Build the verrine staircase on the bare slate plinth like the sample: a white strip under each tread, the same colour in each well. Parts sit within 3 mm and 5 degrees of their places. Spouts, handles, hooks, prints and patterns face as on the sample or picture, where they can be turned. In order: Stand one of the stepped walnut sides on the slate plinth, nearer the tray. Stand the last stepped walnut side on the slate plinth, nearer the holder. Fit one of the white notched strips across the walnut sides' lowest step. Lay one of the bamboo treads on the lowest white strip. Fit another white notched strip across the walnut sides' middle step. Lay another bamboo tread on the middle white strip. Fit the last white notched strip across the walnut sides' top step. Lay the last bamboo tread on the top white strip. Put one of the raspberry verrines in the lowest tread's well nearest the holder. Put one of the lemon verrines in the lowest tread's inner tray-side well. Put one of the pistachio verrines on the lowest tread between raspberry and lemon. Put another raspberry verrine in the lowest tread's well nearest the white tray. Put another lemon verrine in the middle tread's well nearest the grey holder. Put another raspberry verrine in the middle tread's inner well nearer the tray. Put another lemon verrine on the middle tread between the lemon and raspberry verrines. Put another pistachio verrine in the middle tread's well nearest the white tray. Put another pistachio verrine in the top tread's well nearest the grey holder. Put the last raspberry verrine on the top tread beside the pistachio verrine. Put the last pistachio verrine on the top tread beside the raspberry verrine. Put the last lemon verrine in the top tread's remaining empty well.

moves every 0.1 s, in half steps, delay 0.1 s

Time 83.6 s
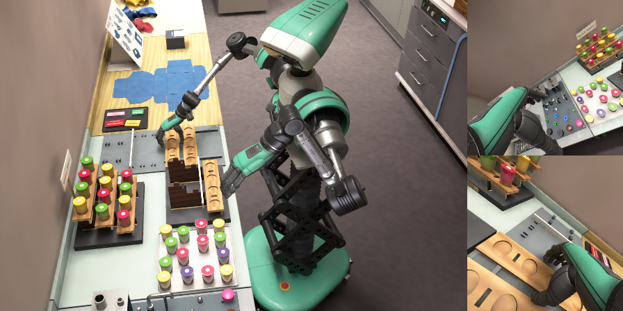C540 R421817654501600492402500481070t514504624i521589625m504588625r488589622l472590608e496736722 L501710470499600500597501523096t515512623i521394624m504394625r487393622l472396602e569732481

R501522501
Rt501506500i500495500m500495500r500495500l500495500
R500522503499500501500t501507501i500495500m500495500r500495500l500496500
Ri500495500m500495500r500495500l500496500
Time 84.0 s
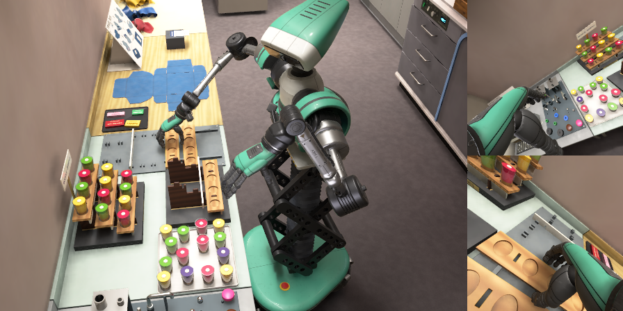C540 R421817653503600492402501481064t513504624i521583625m505582625r488583622l472581609e496736722 L501710470499600500597501523096t515512623i521394624m504394625r487393622l472396602e569732481

Rt502508501i500495500m499495500r500495500l500496500
Rt502507501i500495500m499495500r500495500l500496500
Ri500495500m500495500r500495500l500496500
Ri500495500m500495500r500495500l500496500
